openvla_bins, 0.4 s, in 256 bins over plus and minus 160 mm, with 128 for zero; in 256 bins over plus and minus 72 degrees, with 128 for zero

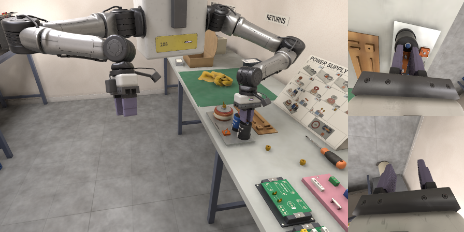R -139 -14 638, 7 99 13, 56 7 -82, 46. L 299 9 907, 4 94 34, -98 10 -17, 16. Base. Camera 1429, 0 -85 -52

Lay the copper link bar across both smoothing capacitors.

128 128 128 128 128 128 125 128 128 128 128 128 128 83 128 128 128
